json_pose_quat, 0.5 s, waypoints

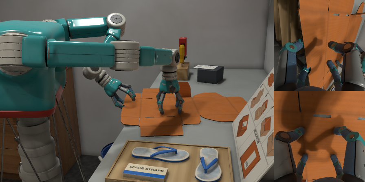R 557 -16 15, 0 0 -100, -64 77 0, 85, tips 0 -49 123, 49 0 123, 0 49 123, -50 0 123. L 400 95 22, 72 -12 -69, 59 63 51, 55, tips 0 34 123, 35 0 123, 0 -34 123, -34 0 123. Base. Camera 310 -1129 447, 10 95 -30, 99 -12 -4
{"right": {"position": [0.557, -0.016, 0.015], "rotation": [0.001, -0.342, 0.940, 0.000], "gripper": 0.085, "thumb": [0.000, -0.049, 0.123], "index": [0.049, 0.000, 0.123], "middle": [0.000, 0.049, 0.123], "ring": [-0.050, 0.000, 0.123]}, "left": {"position": [0.400, 0.095, 0.022], "rotation": [0.379, 0.415, 0.819, 0.117], "gripper": 0.055, "thumb": [0.000, 0.034, 0.123], "index": [0.035, 0.000, 0.123], "middle": [0.000, -0.034, 0.123], "ring": [-0.034, 0.000, 0.123]}, "base": [0.000, 0.000, 0.000]}

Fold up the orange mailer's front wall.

{"right": {"position": [0.555, -0.017, 0.003], "rotation": [0.000, -0.340, 0.940, -0.004], "index": [0.060, 0.000, 0.123], "ring": [-0.050, 0.000, 0.124]}, "left": {"position": [0.439, 0.091, 0.071], "rotation": [0.285, 0.431, 0.851, 0.091], "index": [0.033, 0.000, 0.123], "middle": [0.000, -0.033, 0.123]}}
